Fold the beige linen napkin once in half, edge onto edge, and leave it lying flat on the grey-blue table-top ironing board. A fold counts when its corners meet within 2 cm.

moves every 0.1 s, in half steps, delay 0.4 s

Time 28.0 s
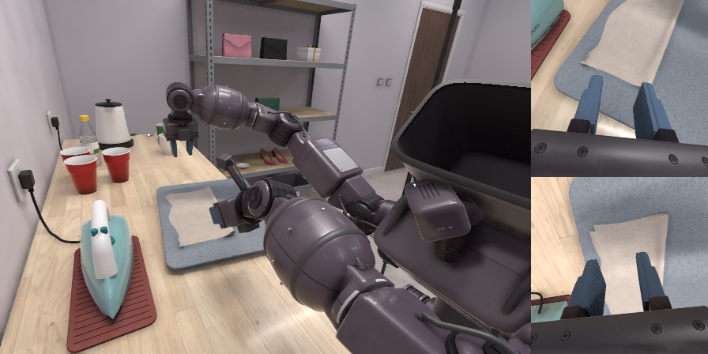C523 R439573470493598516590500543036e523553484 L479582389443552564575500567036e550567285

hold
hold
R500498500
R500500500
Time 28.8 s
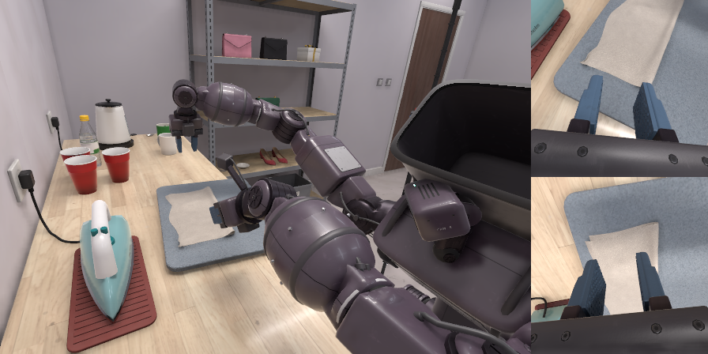C523 R440573472493598516591500542036e524553485 L480582389443552564575500567036e550567285

hold
hold
hold
hold
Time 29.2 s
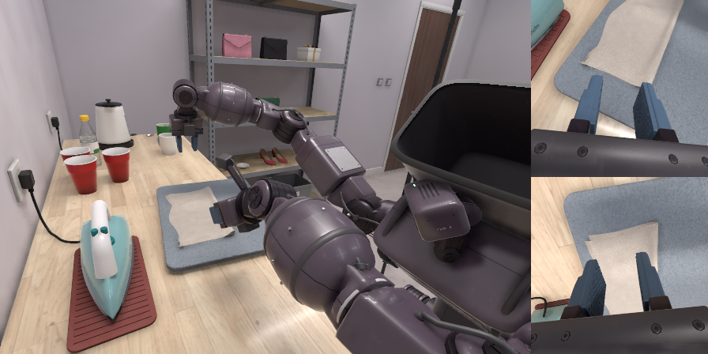C523 R440572472493598516591500542036e524553485 L480582389443552564575500567036e550567285

hold
hold
hold
hold
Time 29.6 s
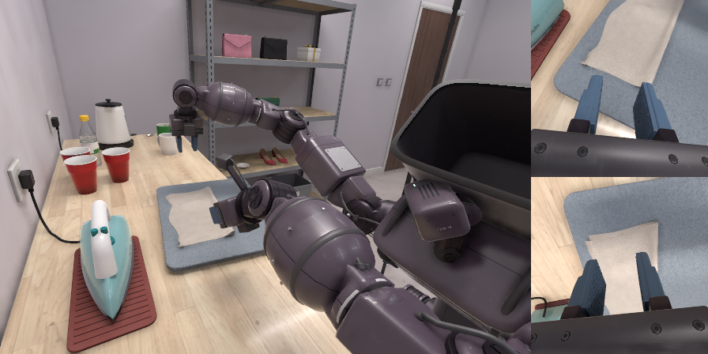C523 R440572472493598516591500542036e524553485 L480582389443552564575500567036e550567285

hold
hold
hold
hold
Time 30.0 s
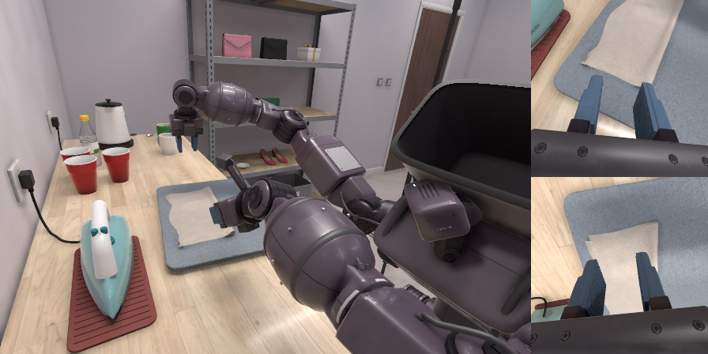C523 R440572472493598516591500542036e524553485 L480582389443552564575500567036e550567285

done
